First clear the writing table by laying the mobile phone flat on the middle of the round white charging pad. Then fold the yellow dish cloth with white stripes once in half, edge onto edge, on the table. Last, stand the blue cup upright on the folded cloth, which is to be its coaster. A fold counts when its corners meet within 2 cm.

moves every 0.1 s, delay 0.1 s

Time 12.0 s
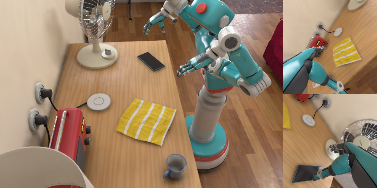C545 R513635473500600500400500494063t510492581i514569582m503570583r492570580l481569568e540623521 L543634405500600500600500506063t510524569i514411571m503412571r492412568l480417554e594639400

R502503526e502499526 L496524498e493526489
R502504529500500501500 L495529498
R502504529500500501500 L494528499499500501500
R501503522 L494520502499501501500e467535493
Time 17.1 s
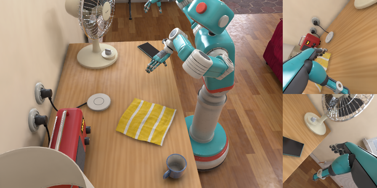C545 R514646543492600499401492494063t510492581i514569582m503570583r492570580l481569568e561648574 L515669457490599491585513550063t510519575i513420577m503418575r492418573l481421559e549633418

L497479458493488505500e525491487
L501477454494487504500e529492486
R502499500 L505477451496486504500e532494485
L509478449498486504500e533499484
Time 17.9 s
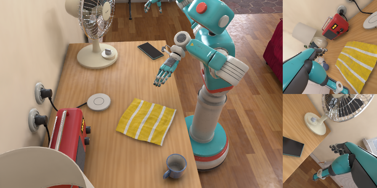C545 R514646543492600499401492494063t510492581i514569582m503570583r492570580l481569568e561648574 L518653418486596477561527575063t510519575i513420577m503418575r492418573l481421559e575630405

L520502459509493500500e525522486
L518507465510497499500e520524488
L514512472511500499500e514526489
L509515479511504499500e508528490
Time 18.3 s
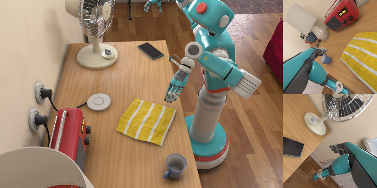C545 R514646543492600499401492494063t510492581i514569582m503570583r492570580l481569568e561648574 L526654400488599491553514583063t510519575i513420577m503418575r492418573l481421559e586639399

L503517486510507499500e502529491
L497517493509510499500
L493516499508512499500e491525494
L489514504506514500500e487522495
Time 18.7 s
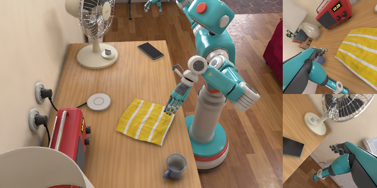C545 R514646543492600499401492494063t510492581i514569582m503570583r492570580l481569568e561648574 L526661395489599506563502578063t510519575i513420577m503418575r492418573l481421559e587651395

L486511509504516500500
L484507512502517500500e480516499
Re499499499 L484504514500516500500e478511500
Re499500499 L484501515498515500500e478507502
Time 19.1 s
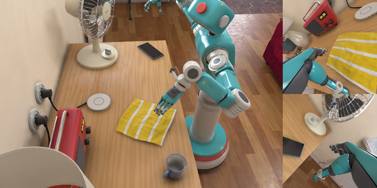C545 R514646543492600499401492494063t510492581i514569582m503570583r492570580l481569568e561648574 L520665398492599513577498564063t510519575i513420577m503418575r492418573l481421559e582658394

L485498516497515500500e479504502
Re499499499 L487495516496514500500e480501503
L489494514495512501500e483498503
Re499499499 L490494512495510501500e486497503
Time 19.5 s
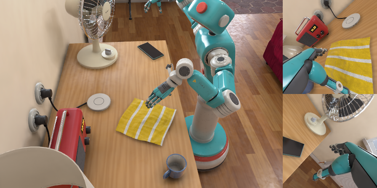C545 R514646543492600499401492494063t510492581i514569582m503570583r492570580l481569568e561648574 L514665405495599511589499546063t510519575i513420577m503418575r492418573l481421559e574660395

L492495510496509500500e487497503
L495495508496507500500e489497502
L497496506497504501500e492498502
L498498504498502501500e495498501
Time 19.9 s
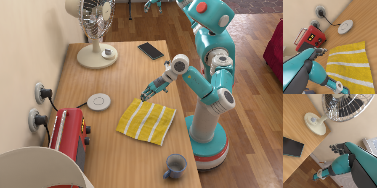C545 R514646543492600499401492494063t510492581i514569582m503570583r492570580l481569568e561648574 L510662409496600505594502534063t510519575i513420577m503418575r492418573l481421559e569658396

hold
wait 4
L501499501
hold
hold
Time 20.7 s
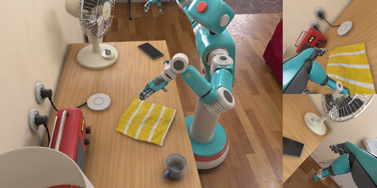C545 R514646543492600499401492494063t510492581i514569582m503570583r492570580l481569568e561648574 L509662410495600504595504532063t510519575i513420577m503418575r492418573l481421559e569658396

hold
Ri500501500
Rt500496499i500505498m500502499r500501500
Rt500490495i500511494m500508496r500505497l500502498
Rt500486491i500515490m500514491r500509495l500505496
Rt500487490i500513490m500514491r500514491l499511491
Ri500509492m500511492l498512489
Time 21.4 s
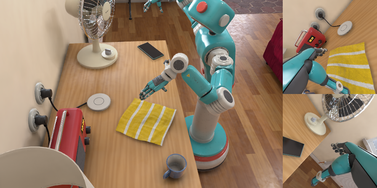C545 R514646543492600499401492494063t510486579i514576579m503575580r492573579l482569567e561648574 L509662410495600504595504532063t510519575i513420577m503418575r492418573l481421559e569658396

Ri500505494r500509493
Ri500503496
hold
Rl499503497
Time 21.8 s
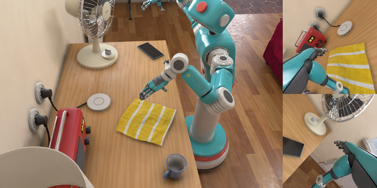C545 R514646543492600499401492494063t510476570i514586571m502588571r492587569l480580558e561648574 L509662410495600504595504532063t510519575i513420577m503418575r492418573l481421559e569658396

R501502498500499500500m500499500
R500507494500497500500i500499500l500502497
R500514489500494500500t500502502i500499501r500498502l501500500
R499521483499490499500t500511507i500494504m500496502
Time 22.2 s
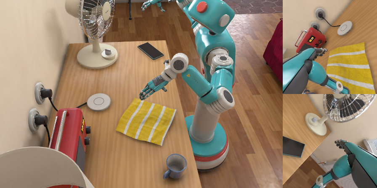C545 R514646542492600499401492493063t510476570i514587570m502588571r492588568l480582556e561648575 L509662410495600504595504532063t510519575i513420577m503418575r492418573l481421559e569658396

R499528478499486498500t500503503i500498502m500498502r500496503l500499502
R498533475499484498500t500511506i500494503m500497502
R498535473499483498500t500496498i500498502m500498502r500496503l501498503
R498535472499482498500t500502502m500499501
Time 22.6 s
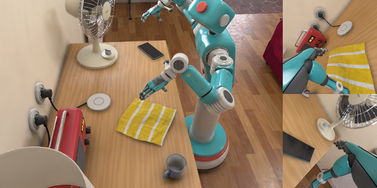C545 R513658533494600497404494474063t510482575i514583573m503585573r492584571l480581558e561651575 L509662410495600504595504532063t510519575i513420577m503418575r492418573l481421559e569658396

R499534472499483498500t501511505i500493504m500495502r500497502l501497503
R499532474499484498500t500499500i500498502m500496503
R499526479499487499500t500503501i500497502m500499501r500498501
R499519485499490499500t501516504i500490504m500495502
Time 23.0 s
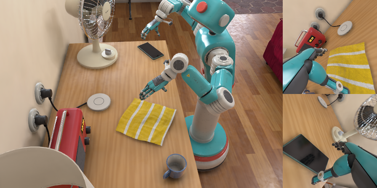C545 R512673521498600495413496452063t510489579i514577577m503580575r492581574l481577561e558654574 L509662410495600504595504532063t510519575i513420577m503418575r492418573l481421559e569658396

R500512491499494499500t500499500i500499501m500500501r500499501
Rt501513503i500492502m500495502
Rt500488495i500506497m500501500
Rm500501500
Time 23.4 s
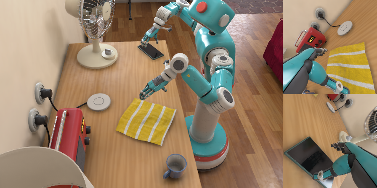C545 R512679517500600494418497443063t510493581i514574579m503579577r492580575l482576562e555656573 L509662410495600504595504532063t510519575i513420577m503418575r492418573l481421559e569658396

hold
hold
hold
hold
R500500502
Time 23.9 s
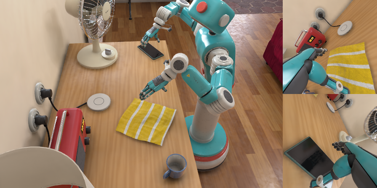C545 R512678517500600494418497443063t510483576i514578577m503579577r492580575l482576562e555656573 L509662410495600504595504532063t510519575i513420577m503418575r492418573l481421559e569658396

hold
hold
hold
R501507501
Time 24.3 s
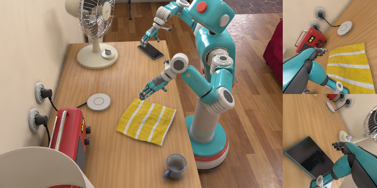C545 R512679517500600494418497443063t510483576i514578577m503579577r492580575l482576562e556656574 L509662410495600504595504532063t510519575i513420577m503418575r492418573l481421559e569658396

R500514502
R500518502
R500519502
R501518501
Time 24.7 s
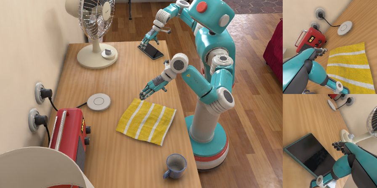C545 R511683518500600494418497443063t510483576i514578577m503579577r492580575l482576562e556657574 L509662410495600504595504532063t510519575i513420577m503418575r492418573l481421559e569658396

R501515501
R501509500
R501503500
hold
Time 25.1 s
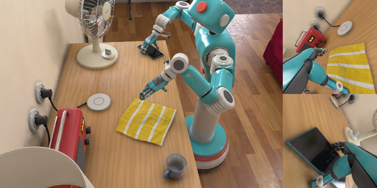C545 R511690518500600494418497443063t510483576i514578577m503579577r492580575l482576562e557659574 L509662410495600504595504532063t510519575i513420577m503418575r492418573l481421559e569658396

hold
R501497500500499501500
R500494500
R500497500
R501501500
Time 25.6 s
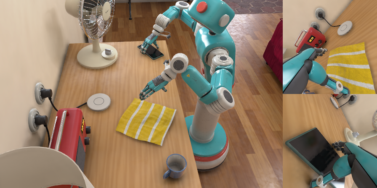C545 R511689518500600494418497443063t510483576i514578577m503579577r492580575l482576562e557659574 L509662410495600504595504532063t510519575i513420577m503418575r492418573l481421559e568658396

Rt500502502i500495503m500494504r500493504l500495504
Rt500511506i500490506m500488506r500487505l500490507
Ri500489506m500488505
Ri500494503m500494503r500496502
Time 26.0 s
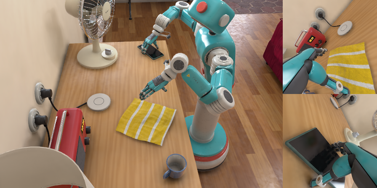C545 R511689518500600494418496443063t510484577i514576578m503577579r492576577l482574564e557659574 L509662410495600504595504532063t510519575i513420577m503418575r492418573l481421559e569658396

Rt500505502i500499500m500494501r500499501
Rm500494501
Rm500493501
Rm500495501
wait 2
Rt500507502i500498501m500499500l499500500
Rt500513504i500495502m500498501r500499500
R501502501t500515504i500494502m500497501r500498500
R501503501t500514504l500501500
R501504501m500496501
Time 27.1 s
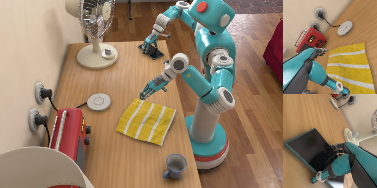C545 R511688518499600494418496443063t510488580i514570582m503572582r492569580l481565570e557659574 L509662410495600504595504532063t510519575i513420577m503418575r492418573l481421559e568658396

R501503501r500497501
R500502501 L501499501
R500500500
R501498500
R501494499
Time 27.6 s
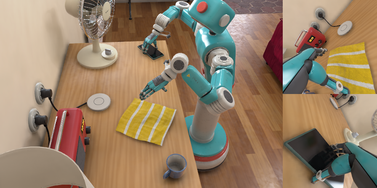C545 R511688518500600494418496442063t511489580i514570582m503571582r492569580l481565569e557659574 L509662410495600504595504532063t510519575i513420577m503418575r492418573l481421559e568658396

R500489496t499512503i500493502m500499500
R496489486500503500500
R491492475500505500500t499514503i500491502m500498500
R487495466500506500500t499515503 L501500500
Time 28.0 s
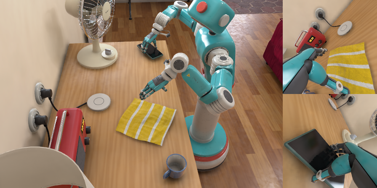C545 R510685515500600494417497444063t510490580i514570582m503570582r492569580l481565569e554658573 L509662410495600504595504532063t510519575i513420577m503418575r492418573l481421559e569658396

R485497462500506500500t499516503i500490502m500497500r501496501
R485499460500506501500
R485499460500506501500
R486499460500507500500
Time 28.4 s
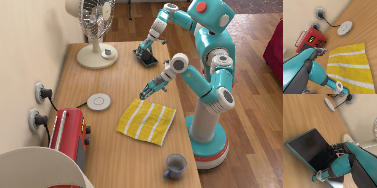C545 R503684498499600495412497452063t510490581i514569582m503570582r492569580l481565569e539656561 L509662410495600504595504532063t510519575i513420577m503418575r492418573l481421559e569658396

R485499460500507500500
R485499460500506501500
R485499461500506501500
R486498463500506500500
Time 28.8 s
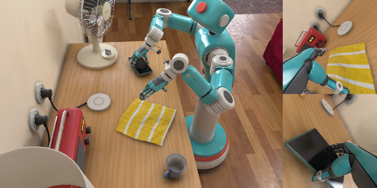C545 R497684483499600495409497460063t510490581i514569582m503570582r492569580l481565569e529655544 L509662410495600504595504532063t510519575i513420577m503418575r492418573l481421559e569658396

R487499465499506500500e493489460
R490501473499505501500
R494504482500503501500
R497507490
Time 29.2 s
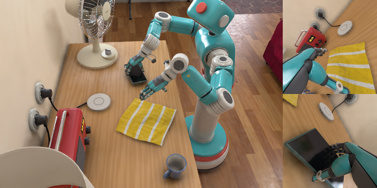C545 R491685467498600495405496468063t510490581i514569582m503570582r492569580l481565569e525652528 L509662409495600504595504532063t510519575i513420577m503418575r492418573l481421559e569658396

R499509496500501500500t500511503i500493502m500498500r500497501
R501506500t500504501i500498501m500499500r500499500
Rt500499500i500501500m500501500r500501500l500501500
Rt500498499i500503498m500504498r500503499l500503499
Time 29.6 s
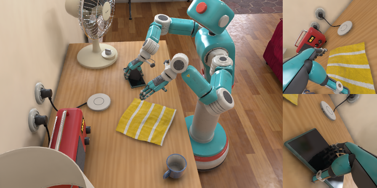C545 R490688465498600495405496469063t510489580i514571582m503570582r492570580l481565569e525653524 L509662410495600504595504532063t510519575i513420577m503418575r492418573l481421559e568658396

R501499501t500496498i500504497m500506497r500505497l500505497
Rt500490494i500513491m500510494r500509495l500511492
Rt499492495i500513491m500507496r500509495l500510492
Rt499496497i500507495
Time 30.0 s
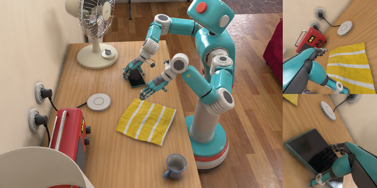C545 R490688465498600495405496469063t510482577i514578578m503578578r492577577l481573564e525653524 L509662410495600504595504532063t510519575i513420577m503418575r492418573l481421559e568658396

Ri500500499
Ri500499500
Rt500501500i500500498
Ri500502497
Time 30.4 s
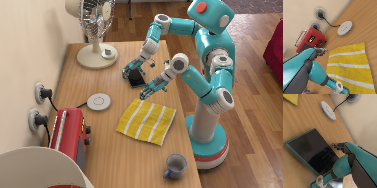C545 R490688465498600495405496469063t509481575i514579578m503580576r492581574l481578560e525653524 L509662410495600504595504532063t510519575i513420577m503418575r492418573l481421559e568658396

Ri500501498
hold
hold
R501491501 L499502509t500498502i501501500m500503502r500502501l501502502
R502482503t500502501r500498501l500499501 L496504518i501501500
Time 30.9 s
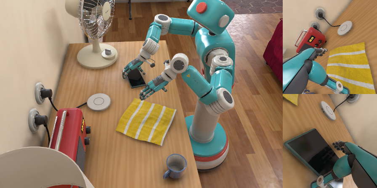C545 R490688465498600495405496469063t510481575i514580575m503580576r492581574l481578560e525653524 L509662410495600504595504532063t510519575i513420577m503418575r492418573l481421559e568658396

R504474514500501500500t500505502i500498501m500499500 L491508530500501500500i500500499r500502501
R506472527500502500500t500501501i500496503m500496503r500496502l500497503 L488510539i500499498
R508478541501503500500t500503502i500497502m500498502 L487512546i500498498e471501513
R510487551501504500500t500503502m500499501r500495503l500496503 L486513549i500498498
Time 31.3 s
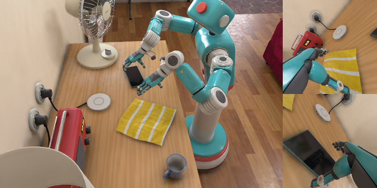C545 R491679470498600495405496470063t510485577i514579577m503579577r492579575l481576561e526648529 L505665420495600504595504531063t510517577i514423579m503421577r492420575l481423561e562659399

R511491556501505500500t500501501i500496503m500496503r500496503l500496503 L485514550i500498498
R512492557501505500500t500502501i500495503m500495503r500495503l500495503 L485514550i500498498
R512492556502505501500t500502501i500493504m500495503r500495502l500496503 L485514550501501500500i500498498
R511493555502505500500t500507503i500492503m500494502r500494501l500496503 L485514549i500498498
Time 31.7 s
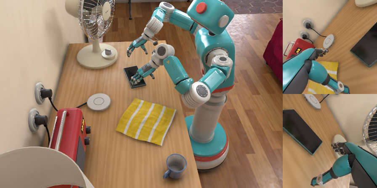C545 R495674493497600497403496477063t510486578i514575580m503575580r492574579l481571565e532647548 L499671441495600504595504531063t510517577i514424579m503421577r492420575l481423561e548660407

R510493553501505500500m500495502 L486513546i500498498
R510493549501505500500t500507503i500496501m500495501r500496500l501497502 L487512542i500498498
R509494539501504500500t500502501m500496500 L490509533i500498498
R506496526t500502501 L494507523i501498498e490500519
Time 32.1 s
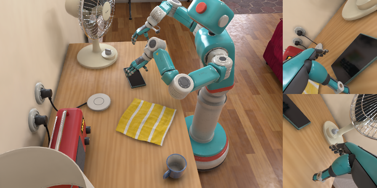C545 R499672515496600499401496484063t509493581i514567583m503569583r492567580l481567568e543650564 L492677460495600504595503530063t510517577i513424579m503421577r492420575l481423561e537662421

R503497513501501500500t501502500 L498503511i501497498e495498510
Rt501502500i500498500m500499500 L500500503
Ri501500500
Li500498498
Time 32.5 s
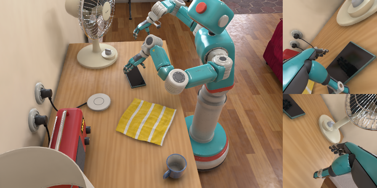C545 R500671522497600500401497486060t510496582i514566583m503566582r492566580l482566569e548651568 L490679467495600504595503530063t510517577i514424579m503421577r492420575l481423561e534661426

Ri500501500 Li500498498
Li500498498
Li500498498
Li500498498
R502500498 L501500498i500497498
hold
R501499499
Li500498498
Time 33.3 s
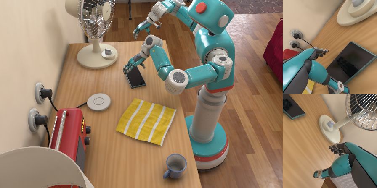C545 R500671522497600500401497486060t510496582i514566583m503565582r492566580l482566569e548651568 L490679466495600504595503530063t510517577i514424579m503421577r492420575l481423561e534661426

Li500498498
L502503500i500498498
L502510500500501500500i500498498
L502516500i500498498
L501518499i500497498
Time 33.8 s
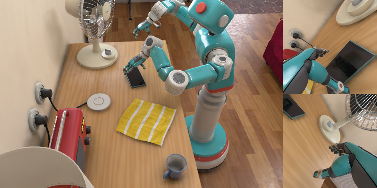C545 R500670522497600500401497486060t510496582i514566583m503565582r492566580l482566569e548651568 L490681466495600504595503530063t510517577i514424579m503421577r492420575l481423561e534662425

L501517500
L502516500
L502511500i500498498
L501505499i500498498
